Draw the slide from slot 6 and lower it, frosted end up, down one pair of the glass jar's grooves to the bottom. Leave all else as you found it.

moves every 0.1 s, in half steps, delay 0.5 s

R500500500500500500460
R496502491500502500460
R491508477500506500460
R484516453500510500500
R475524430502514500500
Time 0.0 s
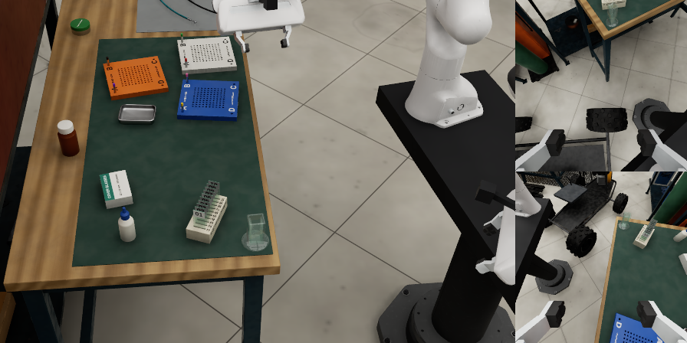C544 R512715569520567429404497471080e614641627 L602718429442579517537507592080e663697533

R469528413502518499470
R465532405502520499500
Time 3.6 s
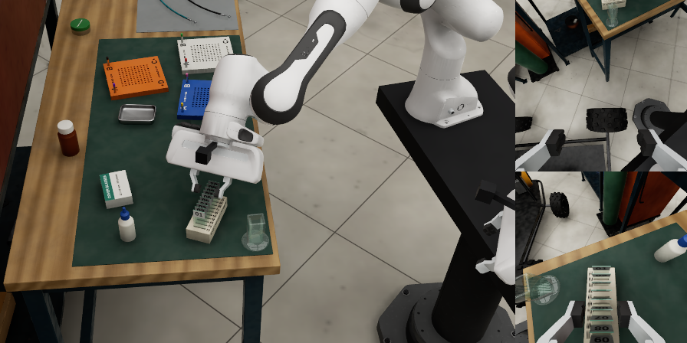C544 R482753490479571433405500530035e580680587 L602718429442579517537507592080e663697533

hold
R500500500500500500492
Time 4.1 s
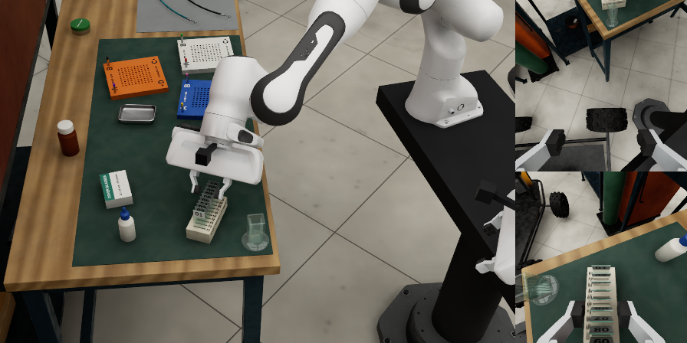C544 R482753490479571433405500530034e580679587 L602718429442579517537507592080e663697533

hold
R500490500
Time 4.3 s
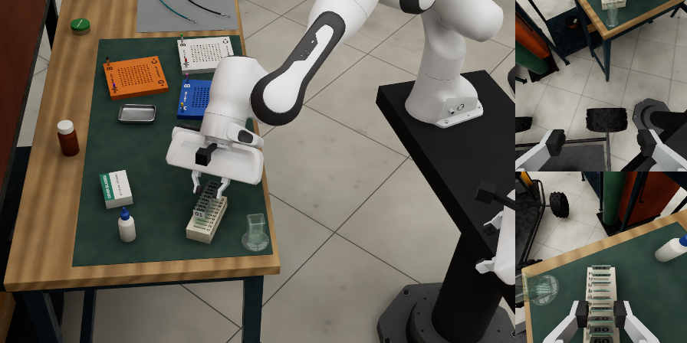C544 R482753490479571433405500530024e580679587 L602718429442579517537507592080e663697533

R500478500
R500470500
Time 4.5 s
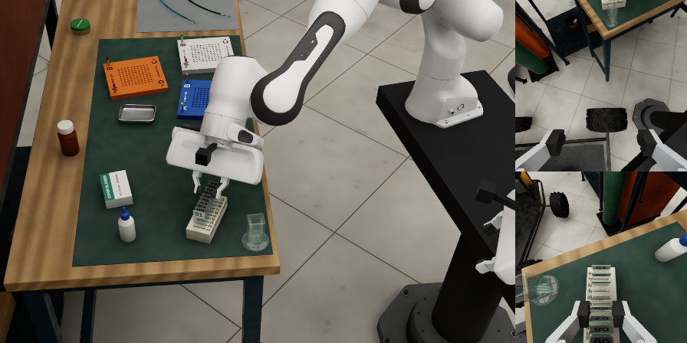C544 R482753490479571433405500530024e580679587 L602718429442579517537507592080e663697533

R500468500
R500460500
R500450500
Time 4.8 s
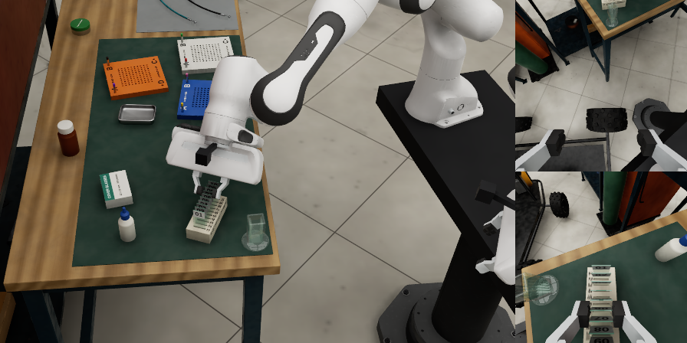C544 R482753490479571433405500530024e580679587 L602718429442579517537507592080e663697533

R500438500
R504432499500498500500
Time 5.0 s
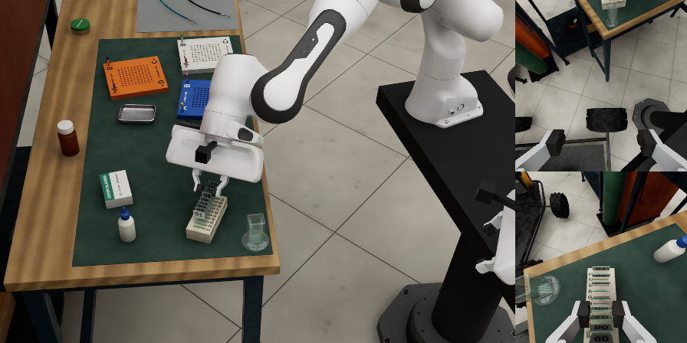C544 R482750490479571432405500530024e581678587 L602718429442579517537507592080e663697533

R527444492500486500500
R553466484500472500500
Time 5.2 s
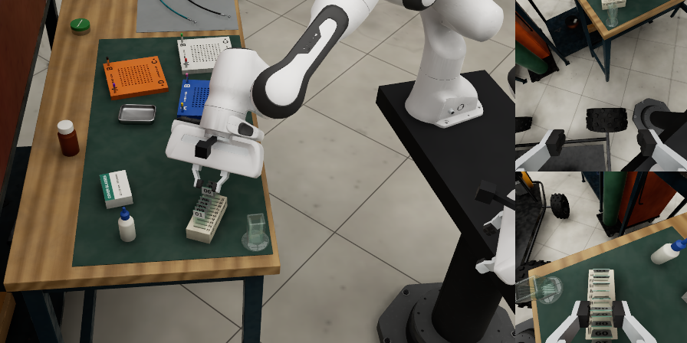C544 R482746490479571433405500530024e582676588 L602718429442579517537507592080e663697533

R566488483500466500500
R568500481500466500500
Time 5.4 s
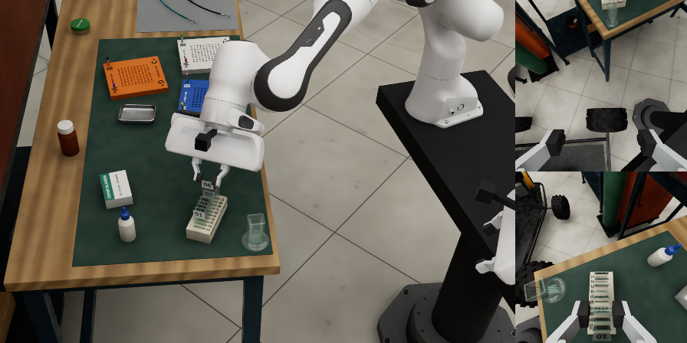C544 R482740490479571432405500530024e584674588 L602718429442579517537507592080e663697533

R570510482500464498500
R568516481500464498500
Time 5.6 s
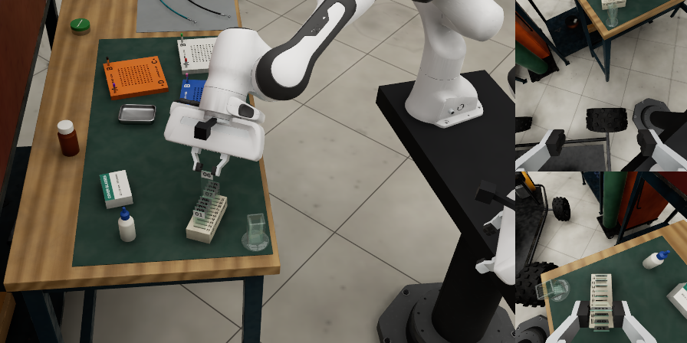C544 R483733489480571432404500528024e585670590 L602718429442579517537507592080e663697533

R548520487500474500500
R529522492500484500500
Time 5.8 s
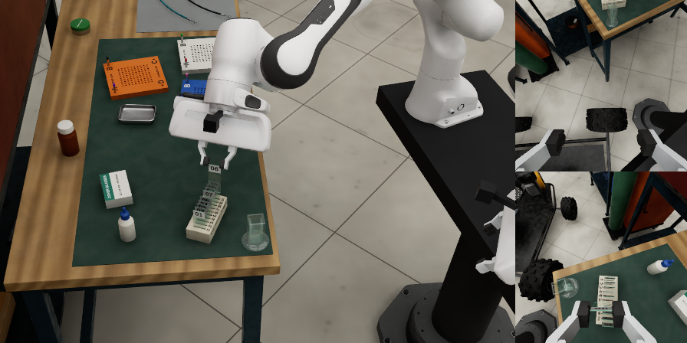C544 R488730488486571431402500519024e586669591 L602718429442579518538507592080e663697533

R513516499
hold
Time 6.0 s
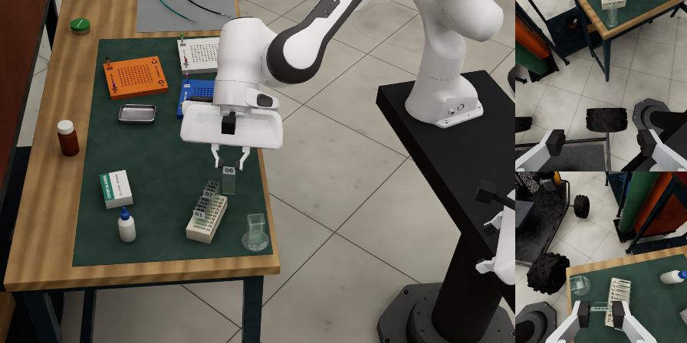C544 R498730485497571429400499503024e588666593 L602718429442579518538507592080e663697533

hold
hold
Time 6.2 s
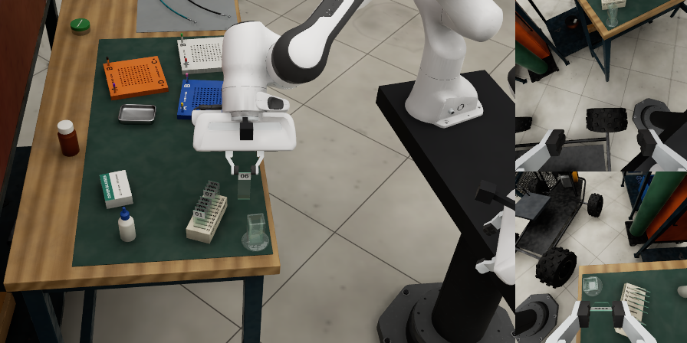C544 R505732483507571430400499490024e588666593 L602718429442579518538507592080e663697533

hold
R501502496
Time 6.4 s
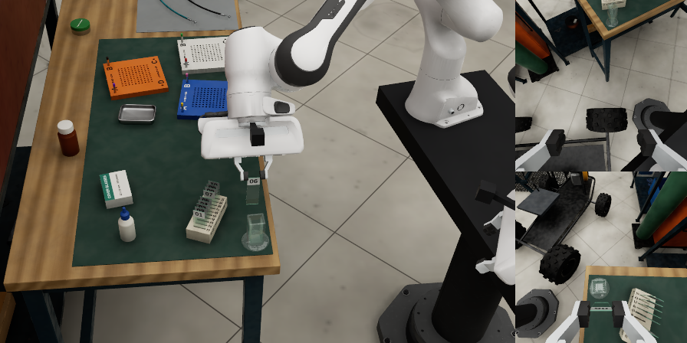C544 R507735483510571430401499486024e588666593 L602718429442579518538507592080e663697533

R500502492500500498500
R501502488
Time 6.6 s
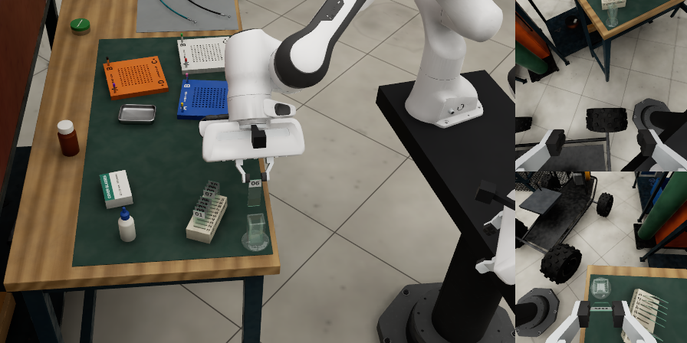C544 R507735483510571430401499486024e588666593 L602718429442579517537507592080e663697533

R500500490
R502500490
R502500490
